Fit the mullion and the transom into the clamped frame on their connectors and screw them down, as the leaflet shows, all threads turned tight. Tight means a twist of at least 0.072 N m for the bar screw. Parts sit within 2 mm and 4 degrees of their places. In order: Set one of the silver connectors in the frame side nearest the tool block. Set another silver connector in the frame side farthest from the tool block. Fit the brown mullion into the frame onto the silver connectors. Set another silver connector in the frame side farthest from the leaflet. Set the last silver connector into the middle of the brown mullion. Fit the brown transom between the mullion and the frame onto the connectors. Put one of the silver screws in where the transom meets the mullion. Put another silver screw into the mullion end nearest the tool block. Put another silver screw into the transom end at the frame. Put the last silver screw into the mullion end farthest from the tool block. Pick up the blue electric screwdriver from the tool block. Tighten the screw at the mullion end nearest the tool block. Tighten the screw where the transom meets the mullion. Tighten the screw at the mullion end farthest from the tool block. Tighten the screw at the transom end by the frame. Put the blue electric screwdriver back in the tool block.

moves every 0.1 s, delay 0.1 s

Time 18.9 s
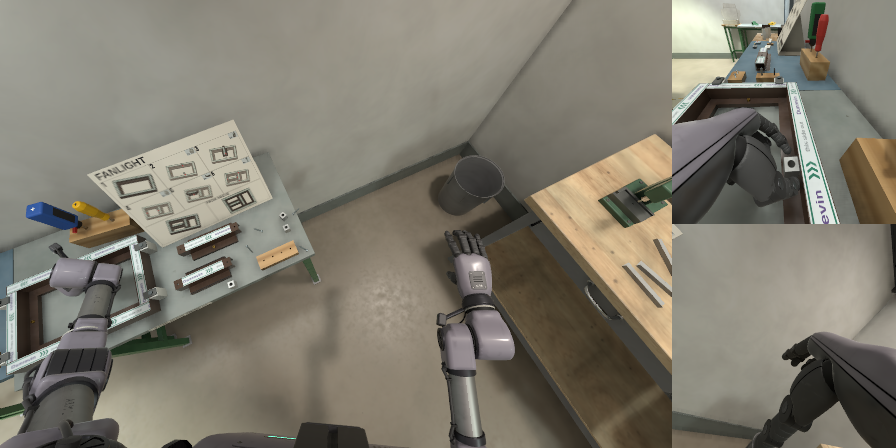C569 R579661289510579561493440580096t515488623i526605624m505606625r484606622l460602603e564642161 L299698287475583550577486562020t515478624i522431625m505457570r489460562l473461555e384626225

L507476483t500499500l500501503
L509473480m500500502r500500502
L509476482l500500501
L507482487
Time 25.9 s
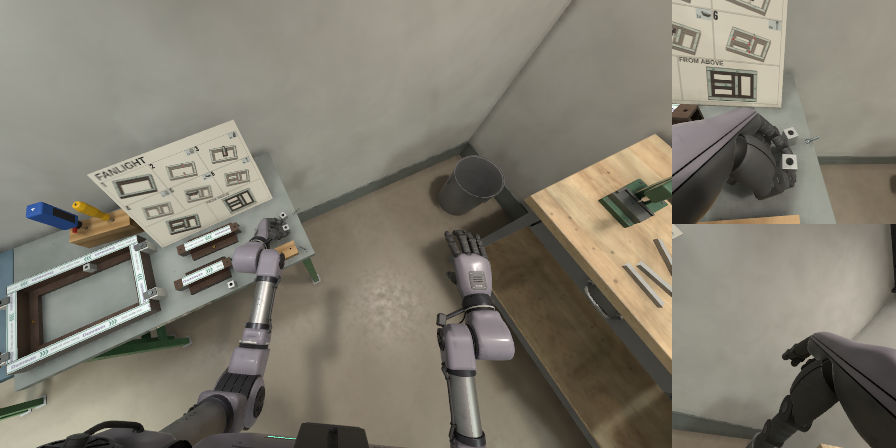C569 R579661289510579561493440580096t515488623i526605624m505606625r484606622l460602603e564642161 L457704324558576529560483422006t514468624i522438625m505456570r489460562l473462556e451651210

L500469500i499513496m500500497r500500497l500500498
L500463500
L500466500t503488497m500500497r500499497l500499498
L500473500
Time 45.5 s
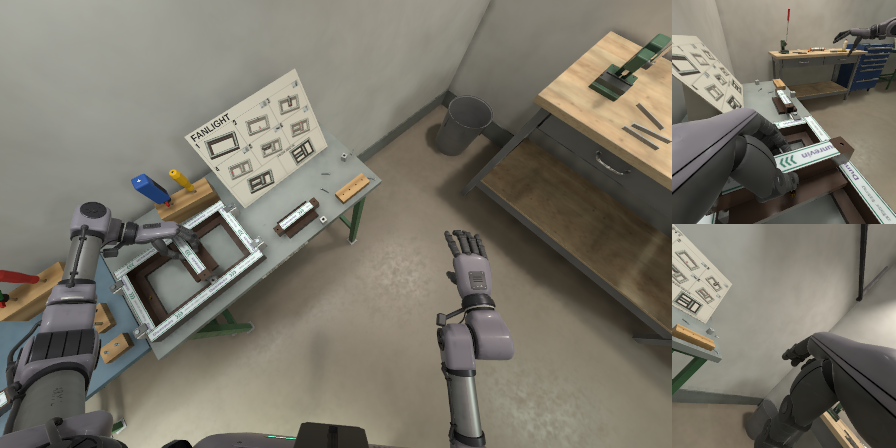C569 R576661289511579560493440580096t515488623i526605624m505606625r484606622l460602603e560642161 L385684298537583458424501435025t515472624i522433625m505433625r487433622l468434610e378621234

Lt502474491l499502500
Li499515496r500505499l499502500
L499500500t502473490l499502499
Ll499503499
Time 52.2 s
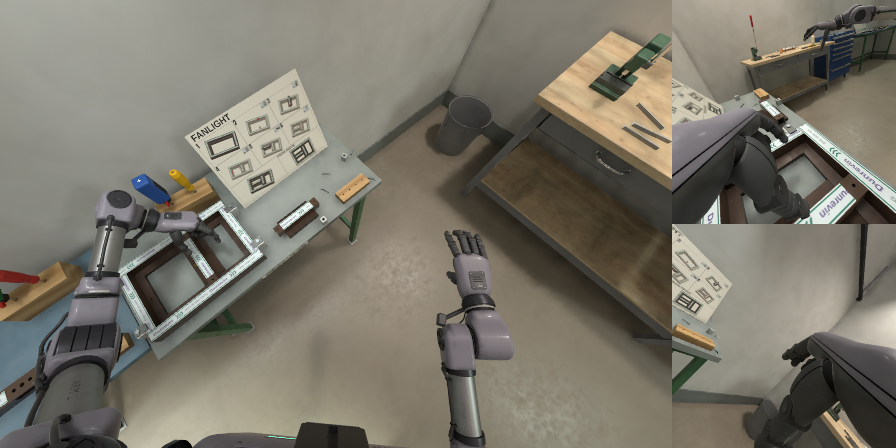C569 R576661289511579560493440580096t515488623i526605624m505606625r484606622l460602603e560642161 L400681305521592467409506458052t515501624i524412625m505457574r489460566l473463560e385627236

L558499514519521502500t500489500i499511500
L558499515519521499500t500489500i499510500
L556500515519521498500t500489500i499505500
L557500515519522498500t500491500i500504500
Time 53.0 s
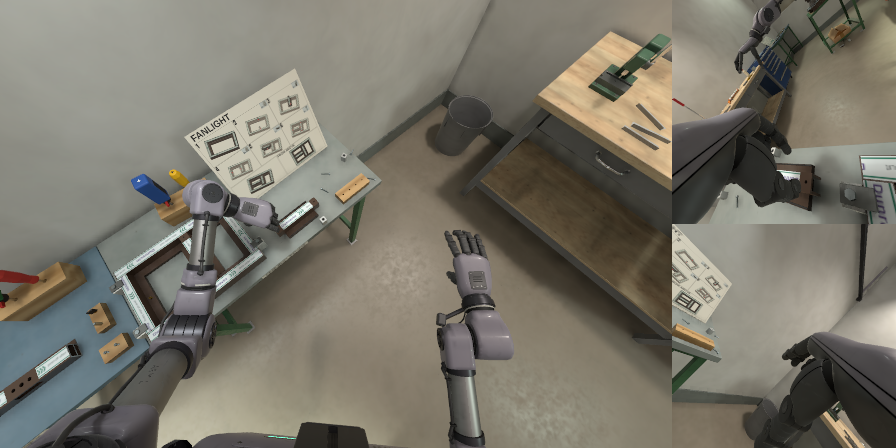C569 R576661289511579560493440580096t515488623i526605624m505606625r484606622l460602603e560642161 L450681319517598514404512527017t515478624i522435624m505457574r489460566l473463559e422644243

L554501515517522490500t500504501i501490502m500500501r500500501l500500501
L549504514516521490500
L538514512511515493500
L525523509506508496500
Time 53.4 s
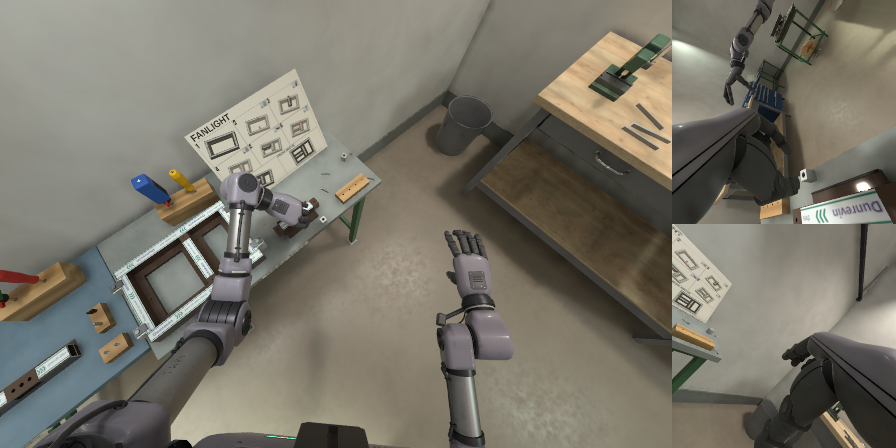C569 R576661289511579561493440580096t515488623i526605624m505606625r484606622l460602603e560642161 L474682326538588529421514559019t515477624i522431625m505456574r489460566l473462560e440642250

L513526505503503499500
L505523503
L501514501
hold
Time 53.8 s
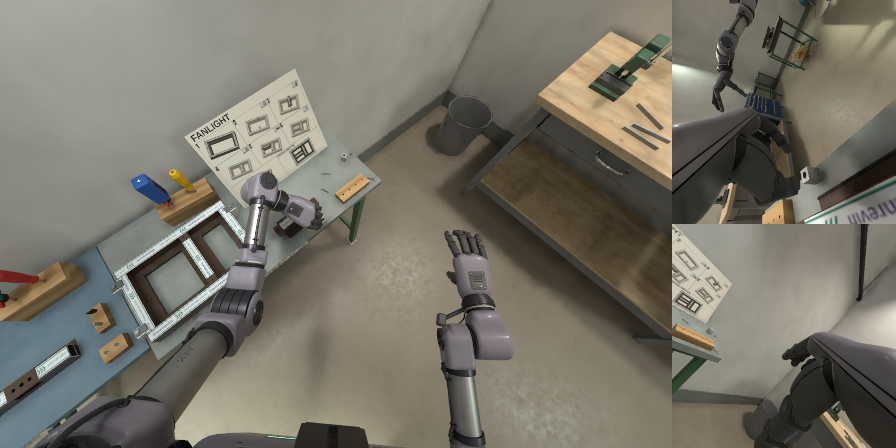C569 R576661289511579560493440580096t515488623i526605624m505606625r484606622l460602603e560642161 L482692329543585531426513566020t515477624i523429625m505456574r489460566l473462560e445640254

hold
L500500500
L501501501
L504507503500499500500
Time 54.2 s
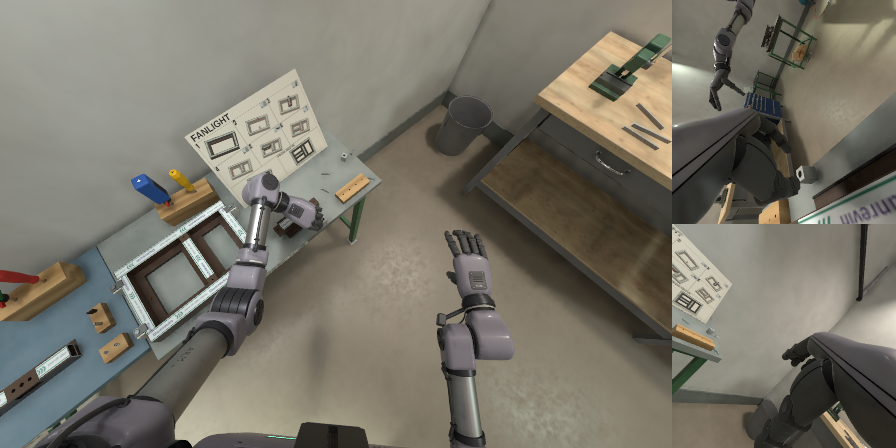C569 R576661289511579561493440580096t515488623i526605624m505606625r484606622l460602603e560642161 L482693329542585531426513566020t515477624i523429625m505456574r489460566l473462560e445640254

L507513505500498500500
L510518507500497500500
L511519508
L509516507
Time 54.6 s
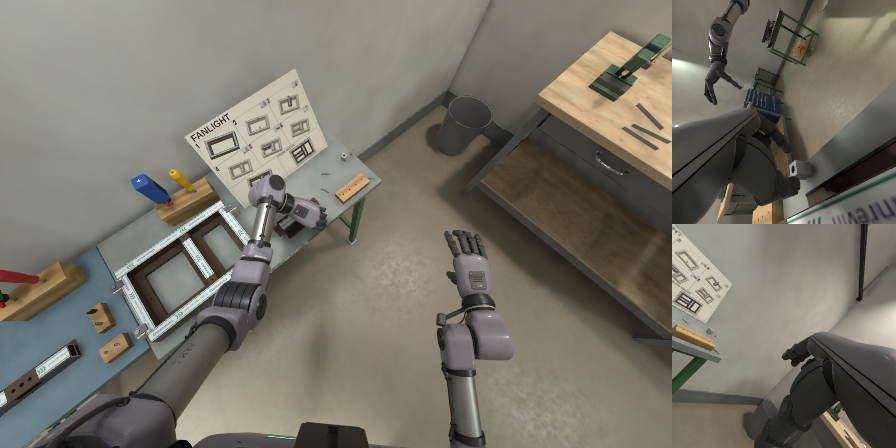C569 R576661289511579561493440580096t515488623i526605624m505606625r484606622l460602603e560642161 L485700331542585532424514563020t515477624i523429625m505456574r489460566l473462560e447638257

L506512505
hold
L501502501
hold
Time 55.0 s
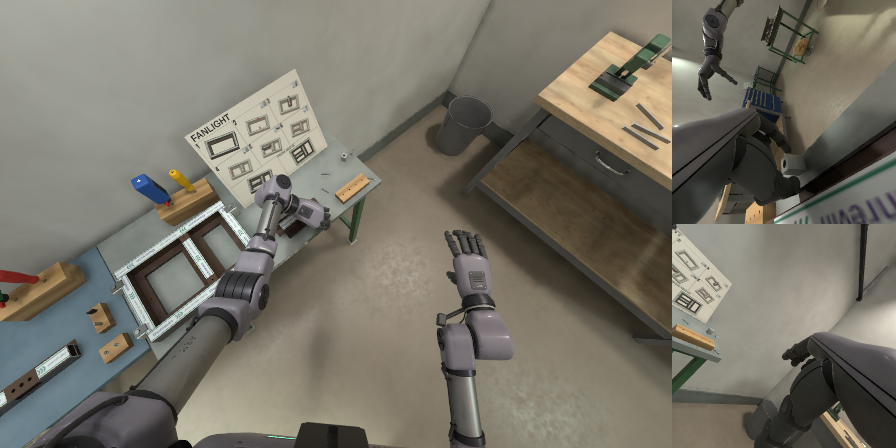C569 R576661289511579561493440580096t515488623i526605624m505606625r484606622l460602603e560642161 L487704333542585532424513563020t515477624i523429625m505456574r489460566l473462560e449634262

L500500500
Lt500499500i500501500
Lt500495500i500505500
Lt499492500i499508500
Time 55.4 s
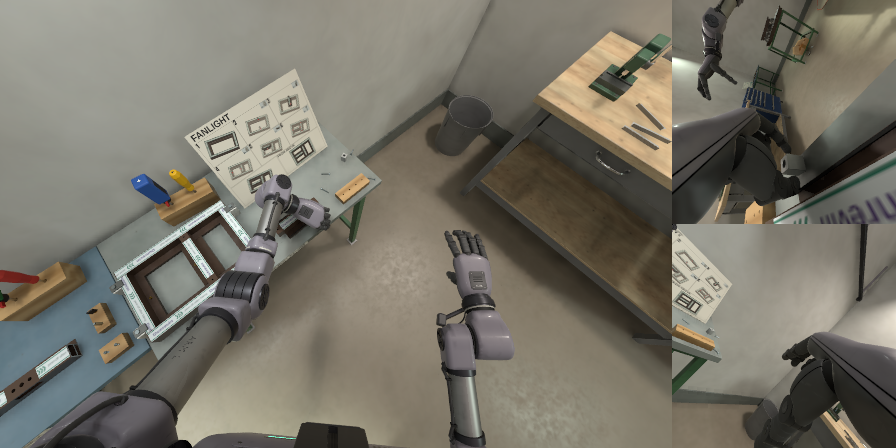C569 R576661289511579560493440580096t515488623i526605624m505606625r484606622l460602603e560642161 L487704333541585532424513563019t515477624i523430625m505456574r489460566l473462560e449634262

Lt500496500i500503500
Lt500496500i499505499m500500499r500500499l500500499
Lt500501500i500501500m500501500r500500501l500500499
Lt500498500i500504500m500500501r500500501l500500501
Lt500499500i500501500l500500501
Lt501493499i500506498m500500498r500500498l500500499
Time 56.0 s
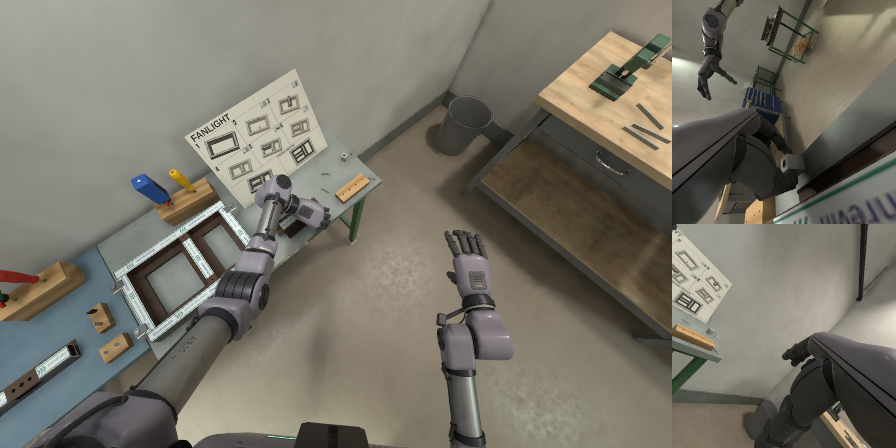C569 R576661289511579561493440580096t515488623i526605624m505606625r484606622l460602603e560642161 L487704333541585532424513563009t515471624i522437626m505457575r489460567l473462560e449634262

Lt501488497i499511496m500500497r500500497l500500497
L500497500t501487496i499512496m500500497r500500497
L500483500t502486496i499513496m500500497r500500497l500500497
L499468500500499500500m500500497r500500497
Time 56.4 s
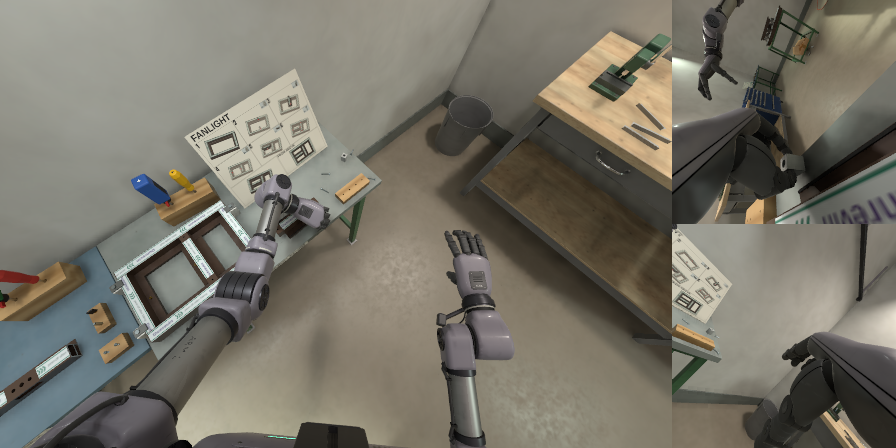C569 R576661289511579561493440580096t515488623i526605624m505606625r484606622l460602603e560642161 L487703333541585532424513563006t514468624i522438625m505457572r489460564l473462557e449634262

L494459497500496500500t503488497m500500497r500500497l500500498
L487459493500492499500m500500497r500500497l500500498
L475473486500483499500
L464490480500475500500m500500497r500499497l500499498
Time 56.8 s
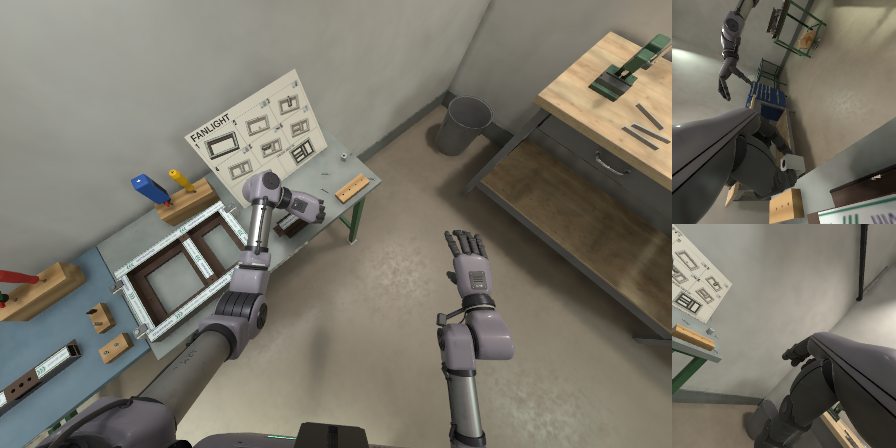C569 R576661289510579561493440580096t515488623i526605624m505606625r484606622l460602603e561642161 L483686331538585537418513555006t514469624i522439625m505457568r489460560l473462554e447640252

L459497476500471500500
L458498476500470499500m500500497r500499498l500499498
L457499477500470499500
L455499476500468500500m500499498r500499499l500499499
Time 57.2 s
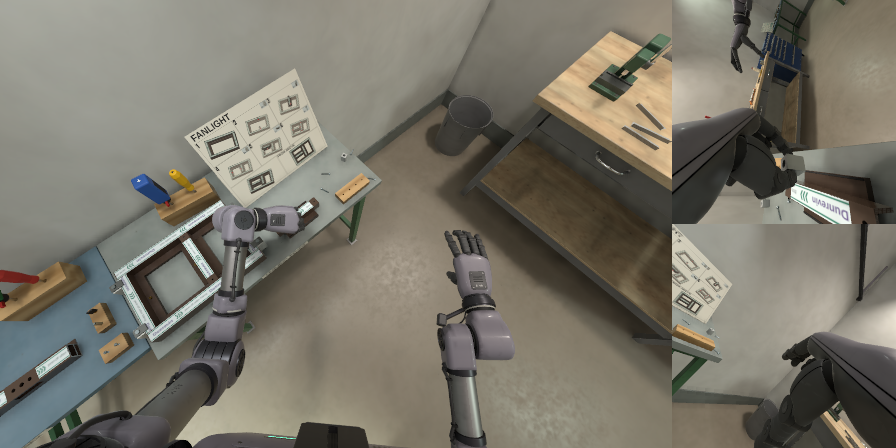C569 R576661289510579561493440580096t515488623i526605624m505606625r484606622l460602603e561642161 L465684322519585549402513516006t514469624i522439625m505456564r488459557l473461552e435650229

L455499476501468500500
L457498478501469500500
L457498479501469500500
L458498479501471500500
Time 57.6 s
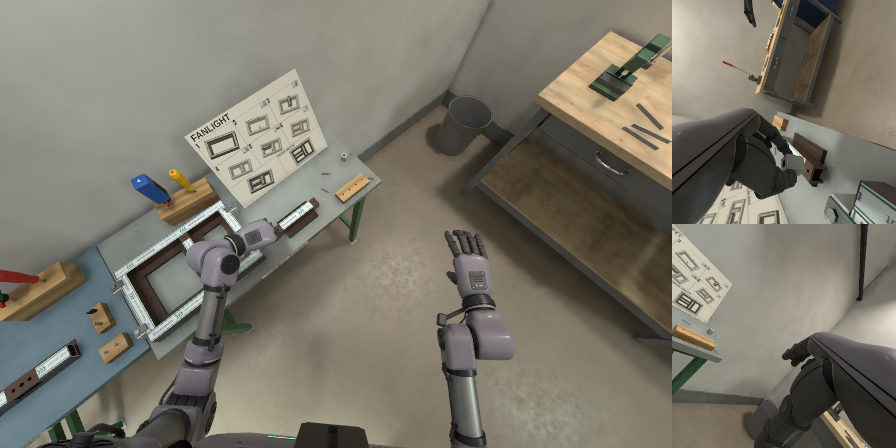C569 R576661289510579560493440580096t515488623i526605624m505606625r484606622l460602603e561642161 L445683312495585552406513470007t514469624i522439625m505456563r488458556l472461551e423650204

L458499479501471501500
L459499480501471501500
L461499482500471501500
L462499482500472501500
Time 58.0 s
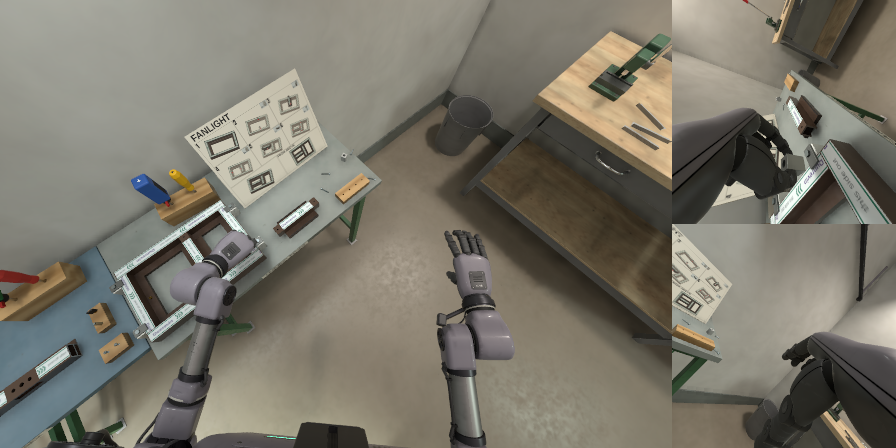C569 R576661289510579560493440580096t515488623i526605624m505606625r484606622l460602603e561642161 L426683303474585545427514433007t514469624i522439625m505456563r488458556l472461551e418646188

L464499483501474501500
L465499484500476501500
L466499485500476501500
L466499486501477501500
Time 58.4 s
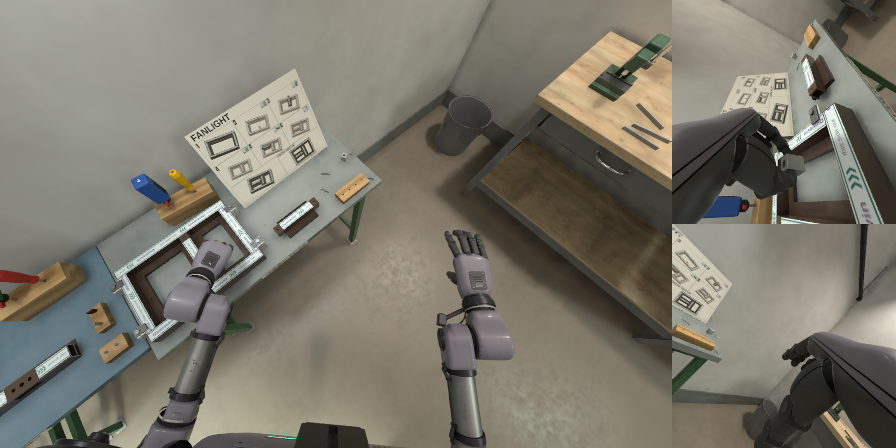C569 R576661289510579560493440580096t515488623i526605624m505606625r484606622l460602603e561642161 L410682295459585532457513410007t514469624i522439625m505456563r488458556l472461551e415642179

L465499485500476501500
L463499483500475502500
L459499482500472502500
L456500481500470501500
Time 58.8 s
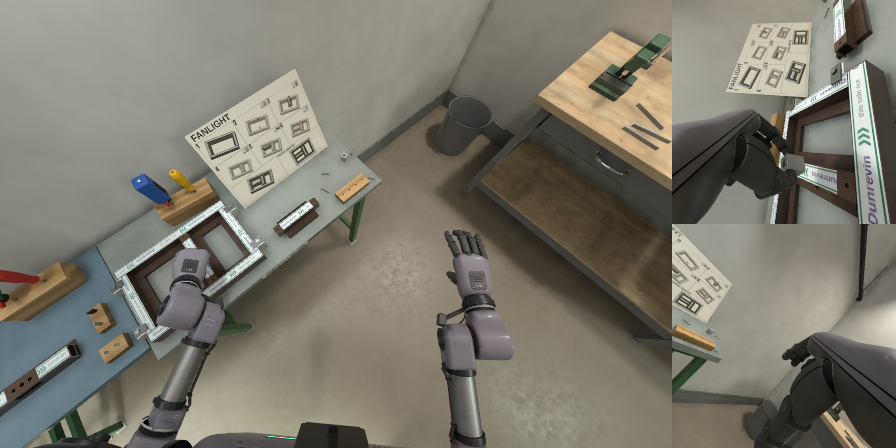C569 R576661289510579561493440580096t515488623i526605624m505606625r484606622l460602603e561642161 L394681288450585516492514401007t514469624i522439625m505456563r488458556l472461551e408638177

L454499481500469501500
L453498480499468501500
L453498480499468501500
L452498480499468501500
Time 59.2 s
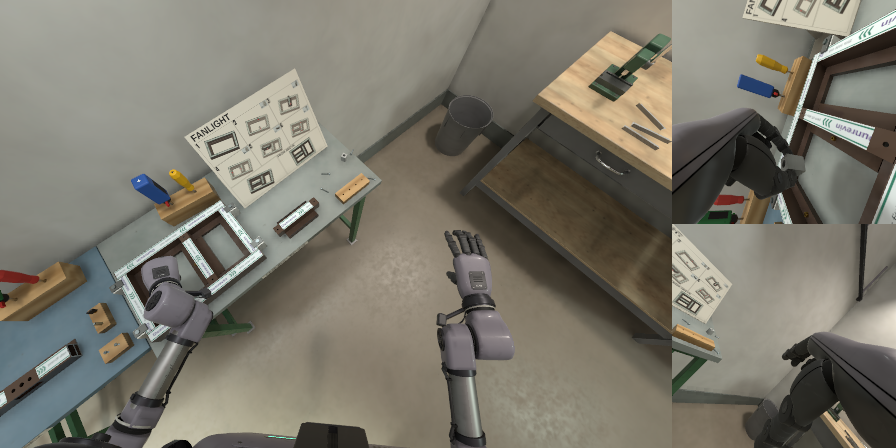C569 R576661289510579561493440580096t515488623i526605624m505606625r484606622l460602603e561642161 L374681279449585492537513408007t514469624i522439625m505456563r488458556l472461551e397634179

L451499480499468501500
L454501481499470501500
L464511485499476501500
L478521491499485501500t504487496r500499499l500499499
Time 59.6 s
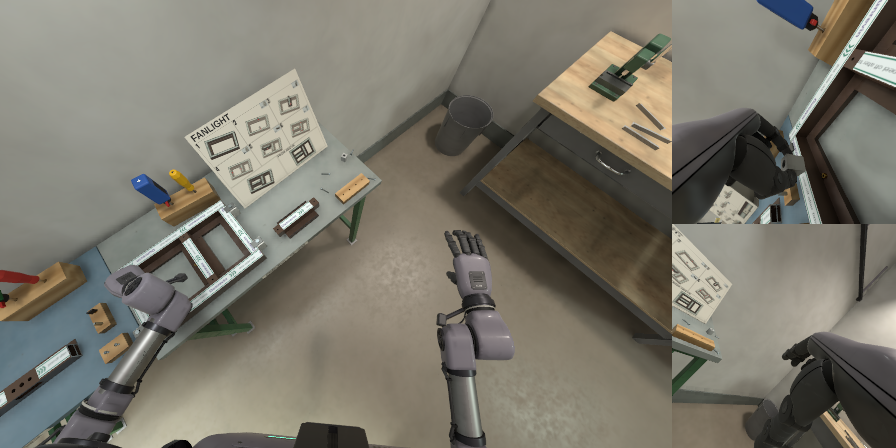C569 R576661289510579561493440580096t515488623i526605624m505606625r484606622l460602603e561642161 L355681270457585470573513433007t514469624i522439625m505456563r488458556l472461551e384627187

L490527495500493501500
L496526498500498501500
L499516500
hold
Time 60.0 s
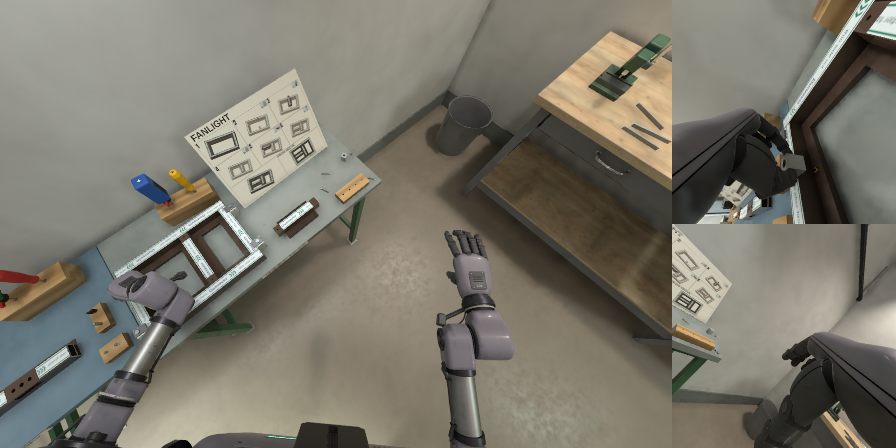C569 R576661289511579560493440580096t515488623i526605624m505606625r484606622l460602603e560642161 L351692268460585466579513440007t515469624i522439625m505456563r488457555l472460551e389632190

hold
hold
L499504499
L499508499
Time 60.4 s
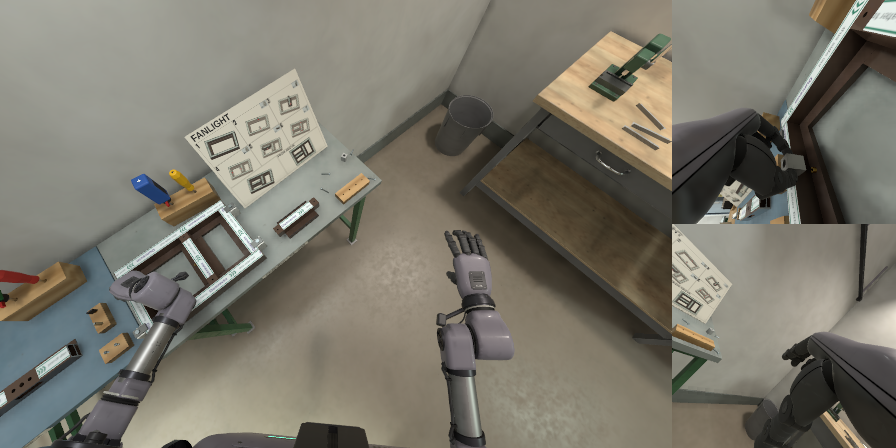C569 R576661289511579561493440580096t515488623i526605624m505606625r484606622l460602603e560642161 L351693268460585466579513440007t515469624i522439625m505456563r488457555l472460551e390633190

L498510498500501500500
L497510497
L497508497
L497505498
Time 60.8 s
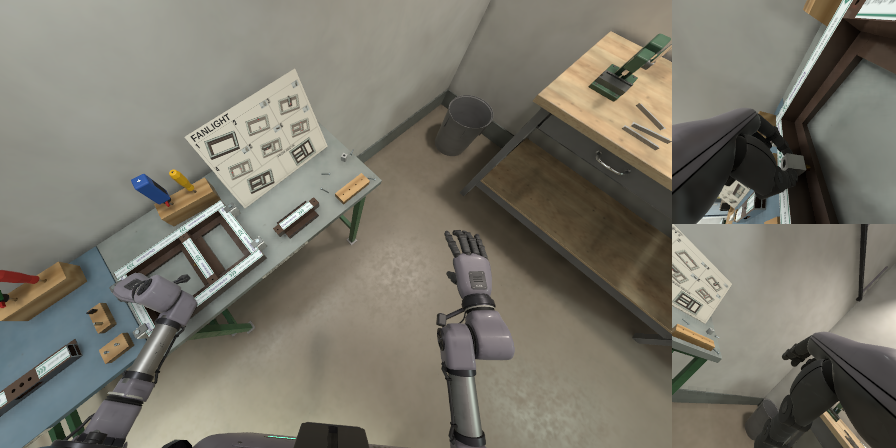C569 R576661289511579560493440580096t515488623i526605624m505606625r484606622l460602603e560642161 L349697267459585466578513439007t515469624i522439625m505456563r488457555l472460551e391634190

L498502499t502487496
hold
hold
hold
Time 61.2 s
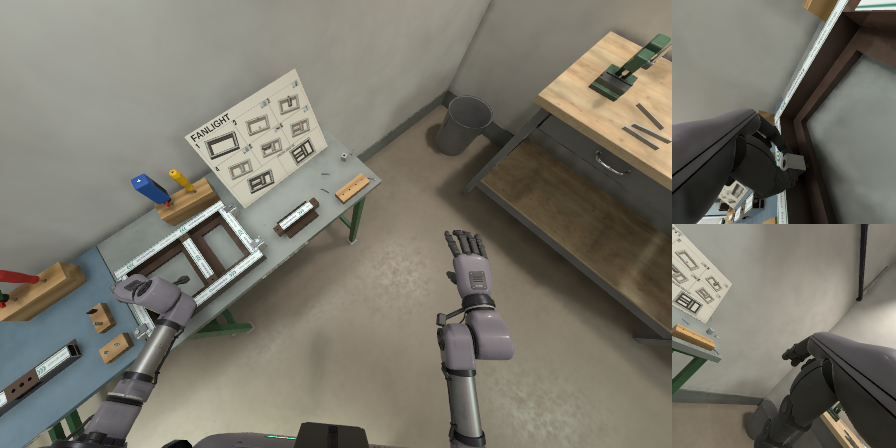C569 R576661289511579561493440580096t515488623i526605624m505606625r484606622l460602603e560642161 L349698267459585466578513439007t515469624i522439625m505456563r488457555l472460551e391634190

L500501500
L500502500
L500504499
L500505499
L500505499
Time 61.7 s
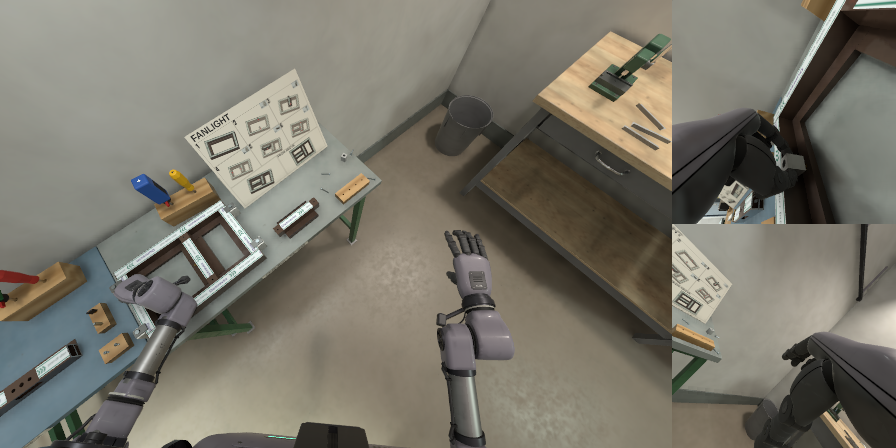C569 R576661289511579561493440580096t515488623i526605624m505606625r484606622l460602603e560642161 L349699266459585466578513439007t515469624i522439625m505456563r488457555l472460551e392634190

L500504500
hold
hold
L499501499t501490498i499510497
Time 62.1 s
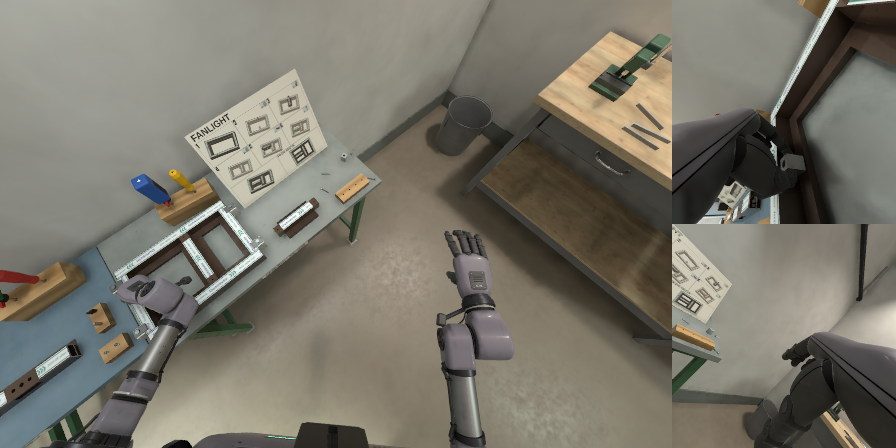C569 R576661289511579561493440580096t515488623i526605624m505606625r484606622l460602603e560642161 L349700266459585466578513439007t515469624i522439625m505456563r488457555l472460551e393635190

L499502499t501497499i500503499
L500501499t500501500i500499500
hold
Li500499500
L500500500t500501500i500499500
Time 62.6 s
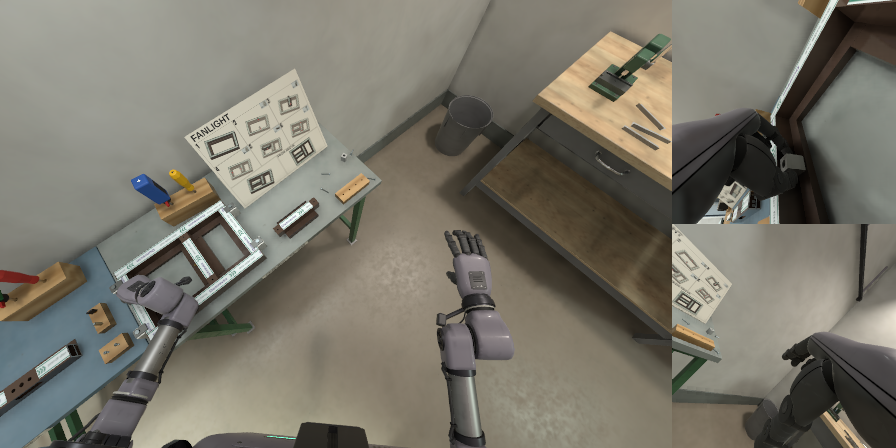C569 R576661289511579561493440580096t515488623i526605624m505606625r484606622l460602603e560642161 L349700266459585466578513439009t515470624i522437626m505456563r488457555l472460551e393635190

Lt500503500i500497500
L500499500t501507500i501493500m500501503r500501503l500501502
L500494501m500500506r500503506l501502505
L501487502t500504500m500500506r500502507l501502506
L504477504i500499500m500500506r500501506l500502505
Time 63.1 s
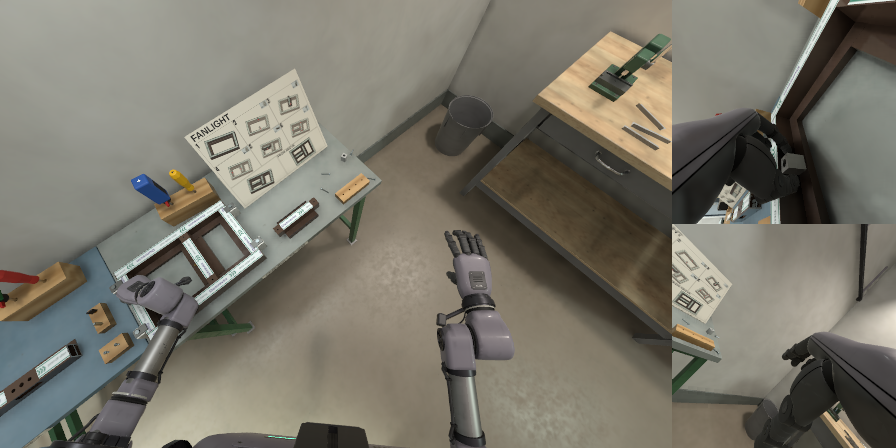C569 R576661289511579561493440580096t515488623i526605624m505606625r484606622l460602603e560642161 L349699266459585466578513439018t515476624i522430626m505456566r488459558l473461553e392635190

L507470506m500501505r500500505l500501504
L508469507m500500504
L507474506
L504485503m500500501
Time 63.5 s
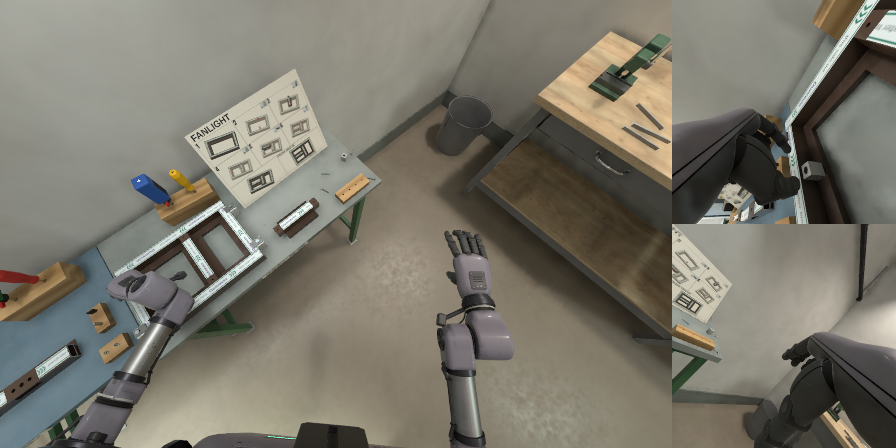C569 R576661289511579561493440580096t515488623i526605624m505606625r484606622l460602603e560642161 L352688269459585466578513439019t515477624i523429626m505457573r489460565l473463559e387631190

L501495501
hold
hold
B501499500
B506495495
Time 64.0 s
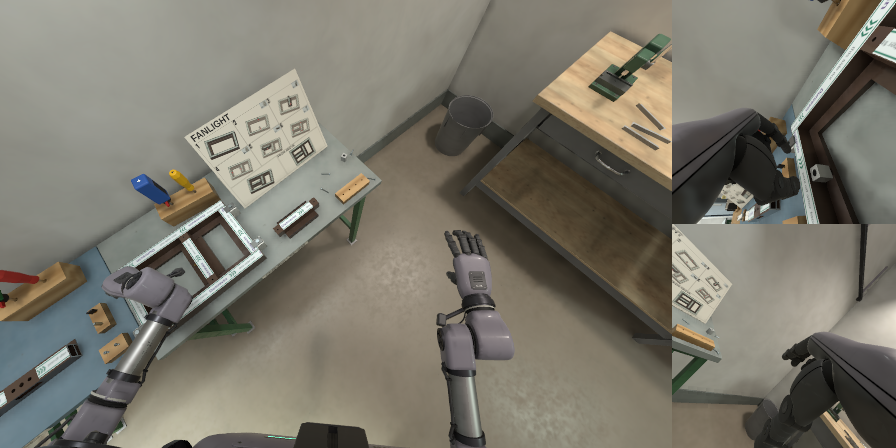C569 R576661289511579561493440580096t515488623i526605624m505606625r484606622l460602603e560642161 L353684269459585466578513439020t515477624i523429626m505457574r489460566l473463559e386630190

B516488487
B527480478
B536473470
L502500502 B543467464
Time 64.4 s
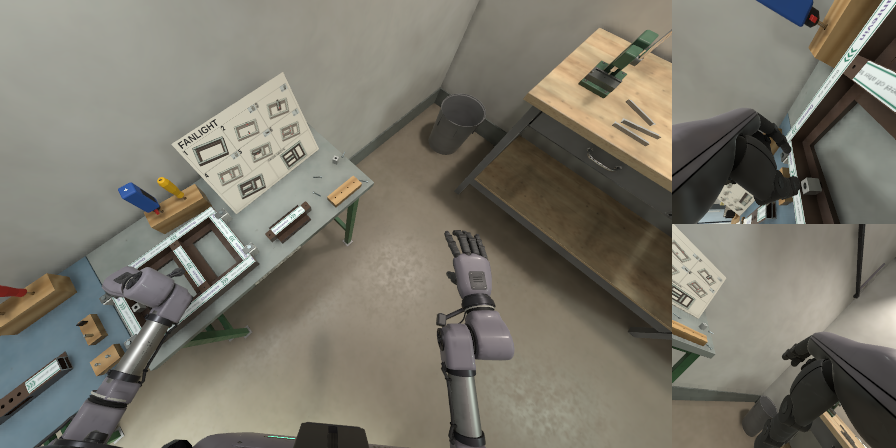C568 R583664293512579560495440580096t515488623i526605624m505606625r484606622l460602603e566644166 L360686277459585467577513438020t515477624i523429626m505457574r489460566l473463559e392632198

B547464462
B548464461
B545466463
B541468466
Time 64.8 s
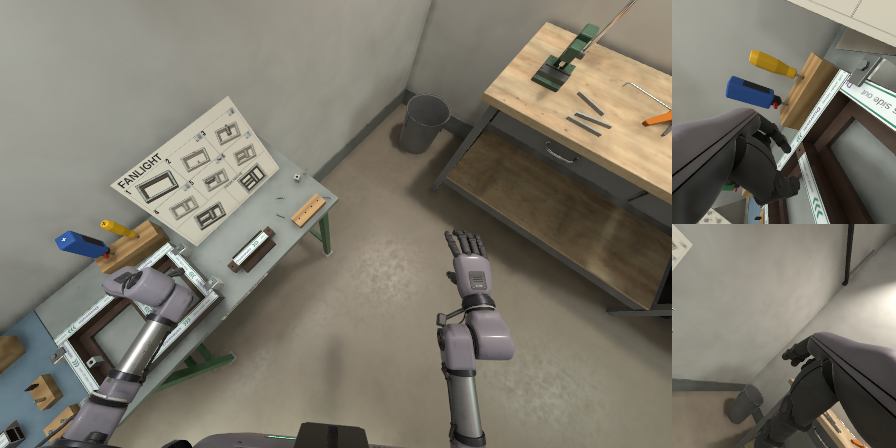C569 R576664287511579561494440580096t515488623i526605624m505606625r484606622l460602603e559645160 L353687270459585467578513438020t515477624i523429626m505457574r489460566l473463559e385633190

B534473471
B524481479
B514489487
hold
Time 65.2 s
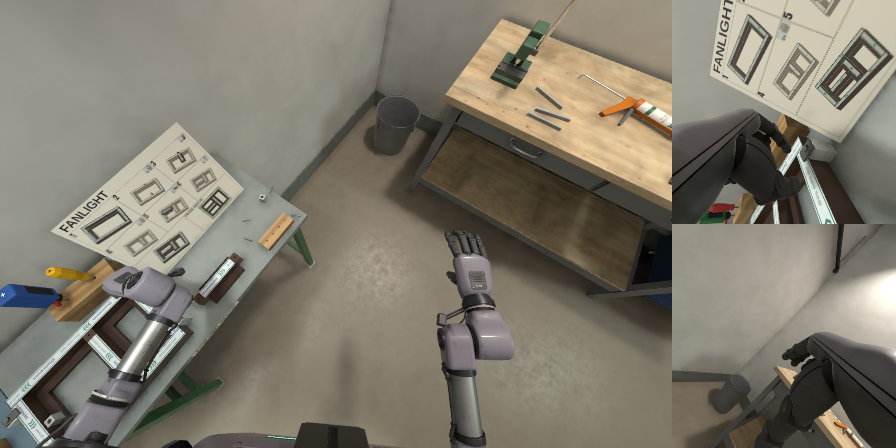C569 R580663293510579561492440579096t515488623i526605624m505606625r484606622l460602603e566644165 L357685270460585465579513441020t515477624i523429626m505457574r489460566l473463559e392632191

hold
hold
hold
hold
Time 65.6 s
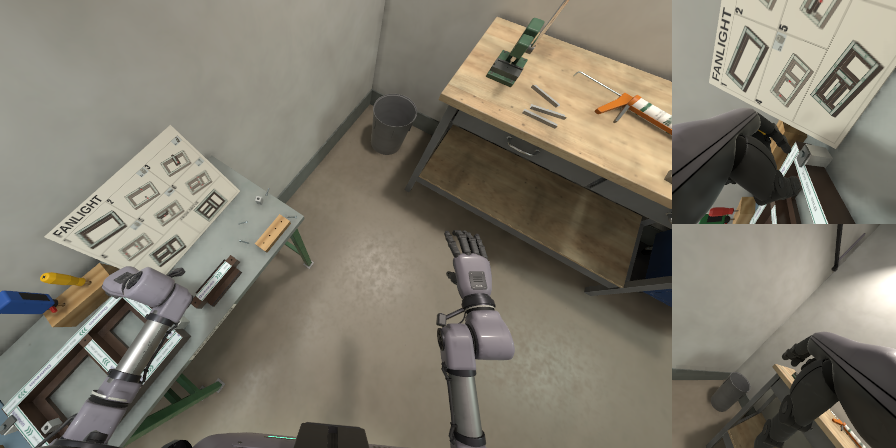C569 R578663292509579561492440580096t515488623i526605624m505606625r484606622l460602603e565643164 L355685268460585465579513441020t515477624i523429626m505457574r489460566l473463559e390631190

hold
hold
L510499511504497496500
L521498523508494492500
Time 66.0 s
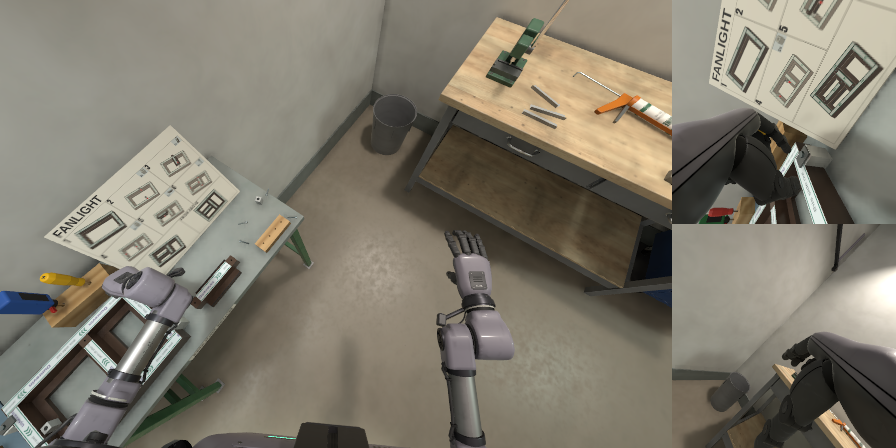C568 R578663292510579561492440580096t515488623i526605624m505606625r484606622l460602603e564643164 L355685269461585466580513441020t515477624i523429626m505457574r489460566l473463559e390631190

L532498534512492489500
L538498539515490486500
L539497541515489485500
L539497543516490485500
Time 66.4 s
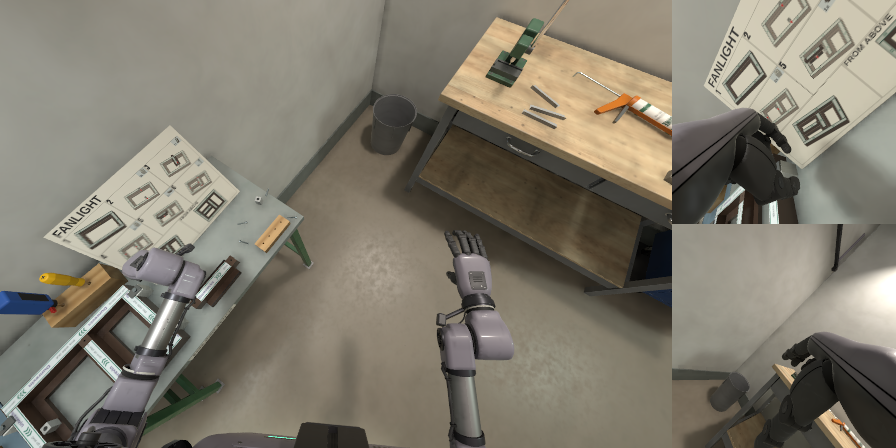C568 R578663292510579561492440580096t515488623i526605624m505606625r484606622l460602603e564643164 L371684285481596480589508455020t515477624i523429626m505457574r489460566l473463559e399640199

L540498542517490487500
L541499541518489488500
L541499540519489489500
L541499540520489489500
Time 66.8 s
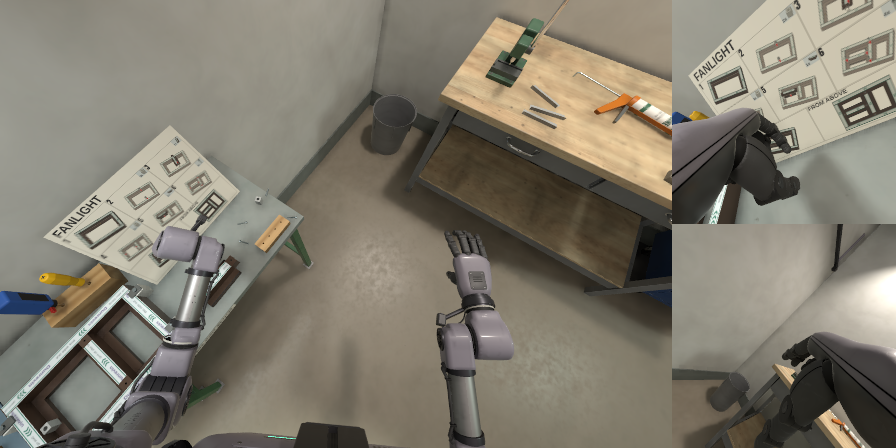C568 R578663292510579561492440579096t515488623i526605624m505606625r484606622l460602603e564643164 L389684304502600504596500471020t515477624i523429626m505457574r489460566l473463559e414648212

L541499540520489489500
L541500540520489490500
L542500541521489491500
L542500539521489493500
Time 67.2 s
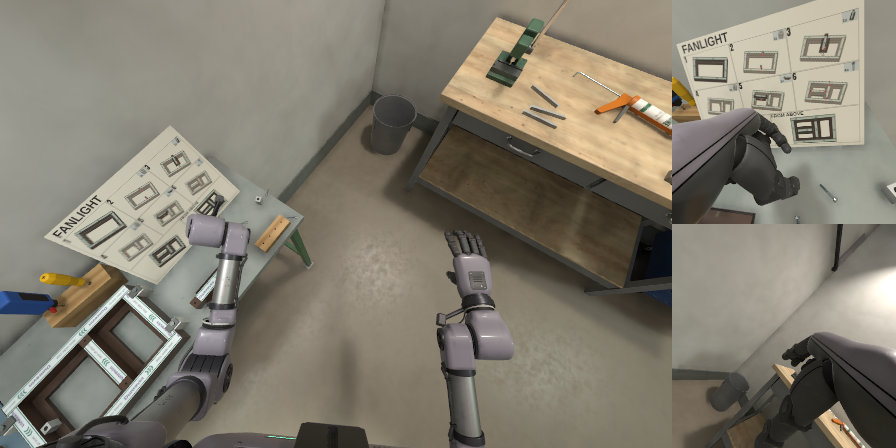C568 R578663292510579561492440579096t515488623i526605624m505606625r484606622l460602603e564643164 L408683324513593535599491486020t515477624i523429626m505457574r489460566l473463559e432652222

L540503537521489493500
L536508535520490494500
L524518526513493496500
L513528517
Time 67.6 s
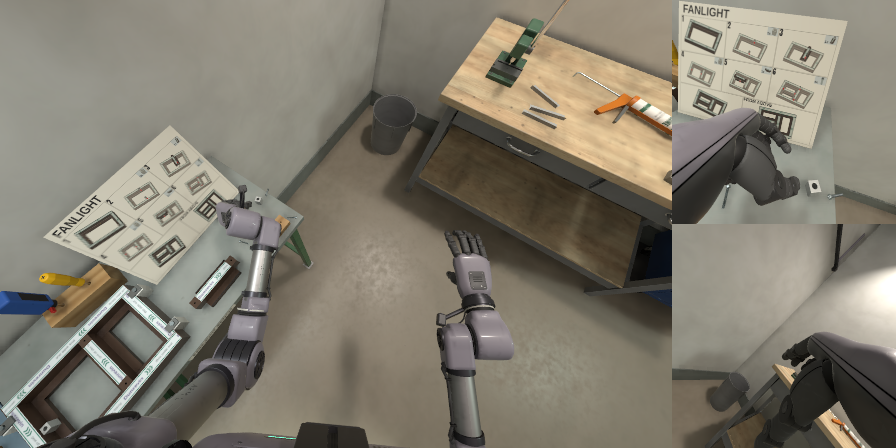C568 R578663292510579561492440580096t515488623i526605624m505606625r484606622l460602603e564643164 L424685341513577562599484498020t515477624i523429626m505457574r489460566l473463559e449651229

L505531509
L501526504
L499515501
L499505500
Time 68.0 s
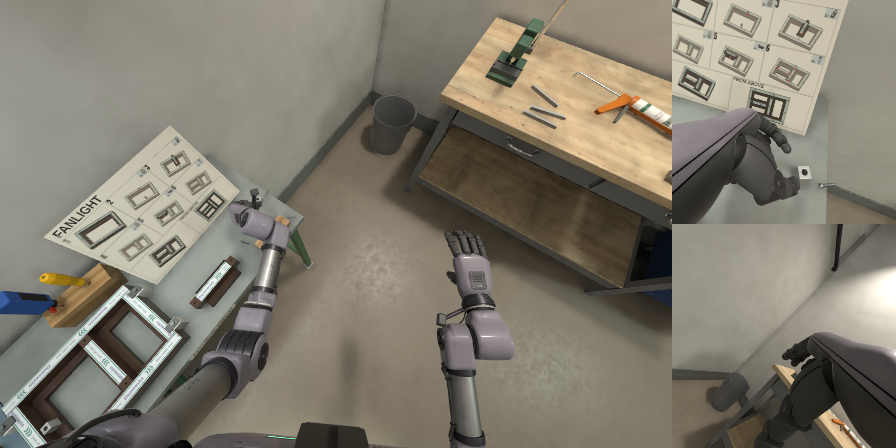C568 R578663292510579561492440579096t515488623i526605624m505606625r484606622l460602603e564643164 L426696345513576564599483499020t515477624i523429626m505457574r489460566l473463559e451650233

hold
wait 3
L499500499
hold
hold
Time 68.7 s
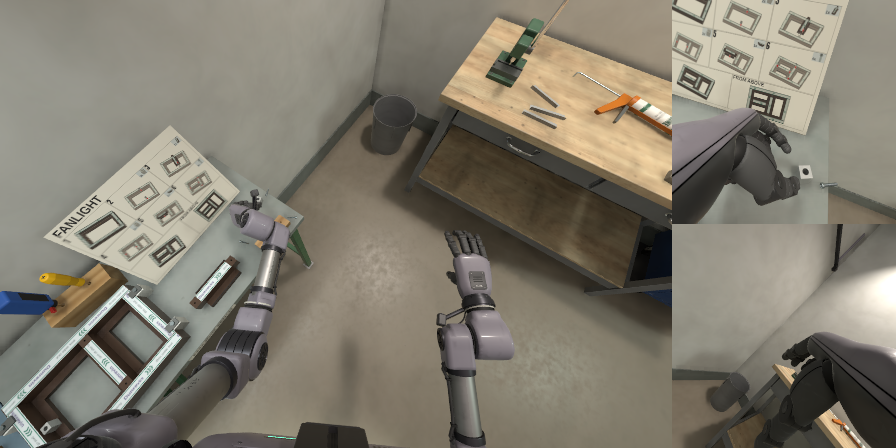C568 R578663292510579561492440579096t515488623i526605624m505606625r484606622l460602603e564643164 L426697345513576564599484499020t515477624i523429626m505457574r489460566l473463559e450650233

hold
L501506506
L502513511
L503516514
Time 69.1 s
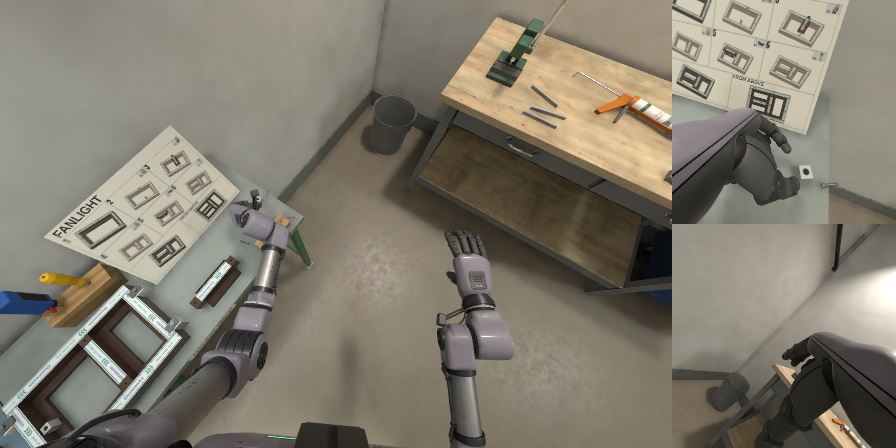C568 R578663292510579561492440580096t515488623i526605624m505606625r484606622l460602603e564643164 L426698345513576564599484499020t515477624i523429626m505457574r489460566l473463559e450650234

L504517514
L503514512
L502511509
L501505505
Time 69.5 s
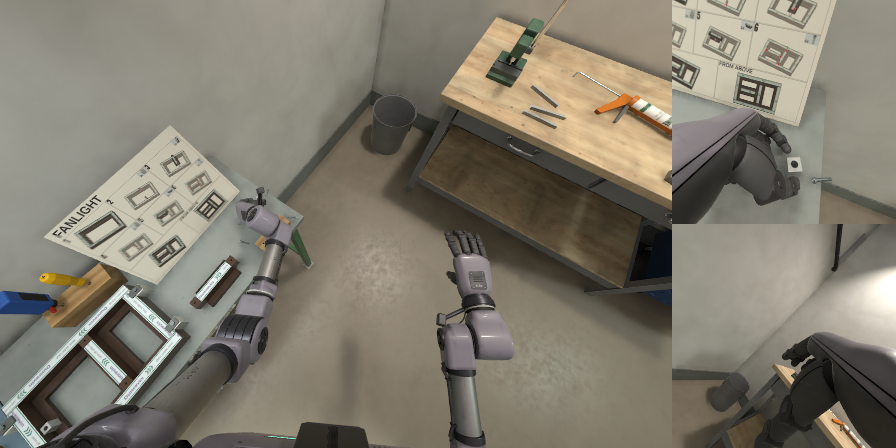C568 R578663292510579561492440579096t515488623i526605624m505606625r484606622l460602603e564643164 L428705351513576564599484499020t515477624i523429626m505457574r489460566l473463559e450647241

L500502501
hold
hold
Lt500499500i500502500
Lt500495500i499505500
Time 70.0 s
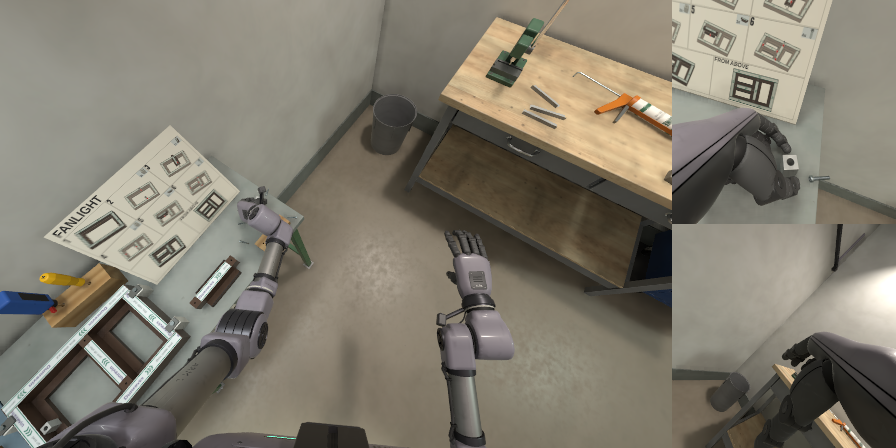C568 R578663292510579561492440579096t515488623i526605624m505606625r484606622l460602603e564643164 L428706352513576564599484499019t515477624i523429626m505457574r489460566l473463559e450646243

Lt500492500i499508500
Lt500496500i499505500
Lt500496500i499505500
Lt500497500i500504500
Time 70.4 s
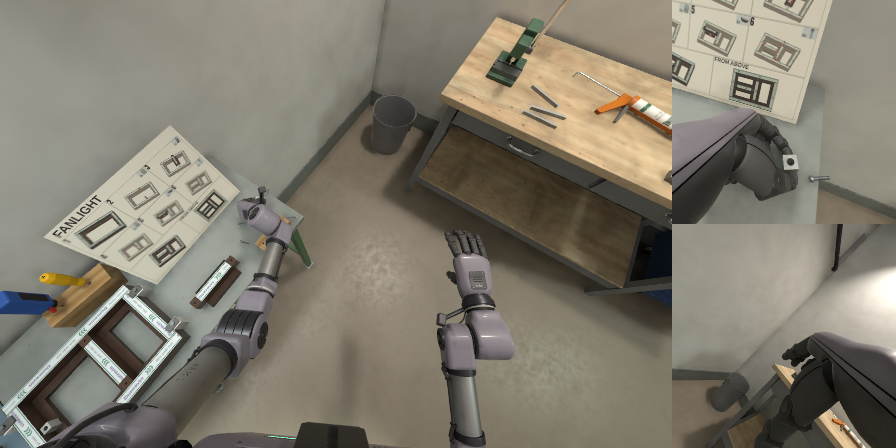C568 R578663292510579561492440579096t515488623i526605624m505606625r484606622l460602603e564643164 L428706352513576564599484499010t515471624i522436626m505457574r489460566l473463559e450646243

hold
Li500504498
Lt501492498i499509497m500500498r500500498l500500499
Lt502487496i499514495m500500497r500500497l500500497
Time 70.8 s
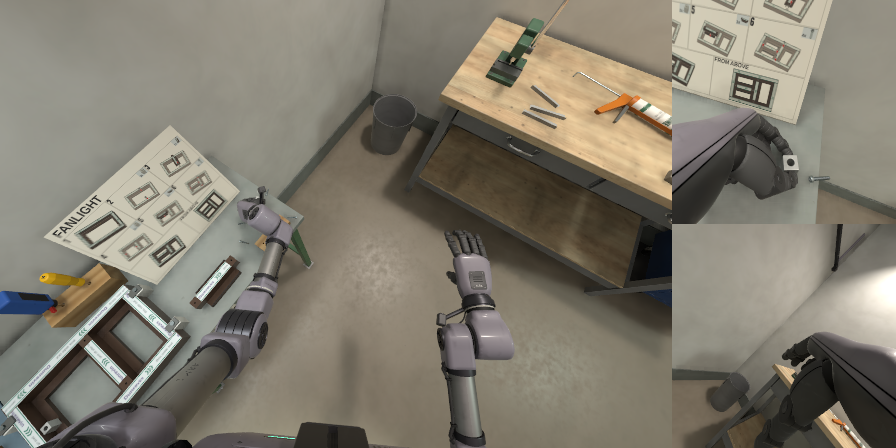C568 R578663292510579561492440579096t515488623i526605624m505606625r484606622l460602603e564643164 L428706352513576564599484499008t515471625i522439625m505457574r489460566l473463559e450646243

L500498500t502486495m500500497
L500489500t502486496i499514495m500500497r500500497l500500498
L500479500m500500497r500500497l500500498
L500469500m500500497l500500498
